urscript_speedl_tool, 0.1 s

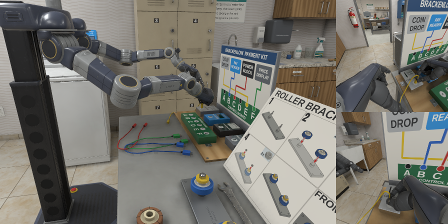R 180 344 1080, -3 76 65, 99 -7 14, 0, tips 17 39 125, 16 55 126, 6 44 65, -10 41 57, -21 40 52. L 142 286 1205, 6 82 -57, -99 0 -11, 72, tips 15 12 123, 15 -106 124, 6 -44 75, -10 -40 66, -21 -39 60. Base. Camera 426, 0 35 94, 100 0 0

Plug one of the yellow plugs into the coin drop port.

speedl(in_tool([-0.007, 0.001, 0.003, 0.00, 0.00, 0.00]), a=5) # right
rq_move(255) # right
set_thumb([0.000, 0.000, 0.000]) # right
set_index([0.000, 0.000, 0.000]) # right
set_middle([0.000, 0.000, 0.000]) # right
set_ring([0.000, 0.000, 0.000]) # right
set_little([0.000, 0.000, 0.000]) # right
speedl(in_tool([0.000, 0.000, 0.000, 0.00, 0.00, 0.00]), a=5) # left
rq_move(65) # left
set_thumb([0.000, 0.000, 0.000]) # left
set_index([0.000, 0.000, 0.000]) # left
set_middle([0.000, 0.000, 0.000]) # left
set_ring([0.000, 0.000, 0.000]) # left
set_little([0.000, 0.000, 0.000]) # left
set_base([0.000, 0.000, 0.00])
